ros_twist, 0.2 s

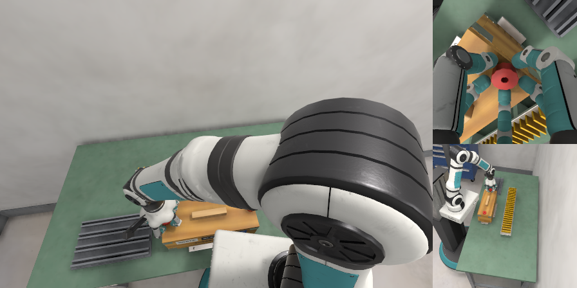R 196 390 156, 0 0 -100, 100 5 0, 39, tips 0 -28 147, 26 -9 146, 15 22 147, -16 22 147, -26 -9 147. Base. Camera 15 198 826, 61 7 -79, 12 -99 0

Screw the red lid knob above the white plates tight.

twist: {linear: {x: 0.000, y: 0.000, z: 0.000}, angular: {x: -0.01, y: 0.00, z: 1.97}}
gripper: {position: 0.039}
thumb: {thumb_x: 0.000, thumb_y: 0.008, thumb_z: 0.000}
index: {index_x: 0.000, index_y: 0.000, index_z: 0.000}
middle: {middle_x: 0.000, middle_y: 0.000, middle_z: 0.000}
ring: {ring_x: 0.000, ring_y: 0.000, ring_z: 0.000}
little: {little_x: 0.000, little_y: 0.000, little_z: 0.000}
cmd_vel: {linear: {x: 0.000, y: 0.000}, angular: {z: 0.00}}
